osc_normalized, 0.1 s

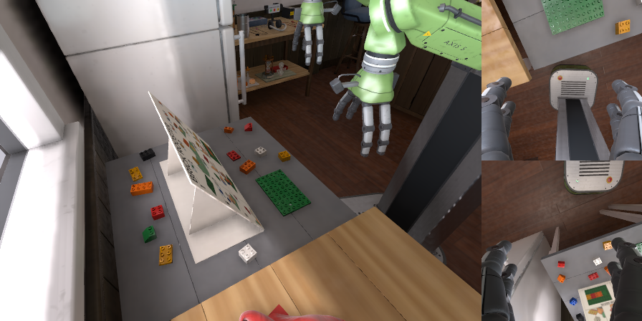R 379 -259 288, 0 0 -100, 0 100 0, 126, tips 18 -74 147, 18 74 147, -18 74 147, -18 -74 147. L 370 117 222, 0 0 -100, 0 -100 0, 126, tips 18 74 147, 18 -74 147, -18 -74 147, -18 74 147. Base. Camera 686 556 559, -5 -75 -66, -99 12 -5

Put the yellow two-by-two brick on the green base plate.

[0.000, -0.001, 0.003, 0.000, 0.000, 0.000, -1.00, 0.000, 0.000, 0.000, 0.000, 0.000, 0.000, 0.000, 0.000, 0.000, 0.000, 0.000, 0.000, 0.000, -0.001, 0.003, 0.000, 0.000, 0.000, -1.00, 0.000, -0.006, 0.000, 0.000, 0.006, 0.000, 0.000, 0.006, 0.000, 0.000, -0.006, 0.000, 0.000, 0.000, 0.000]
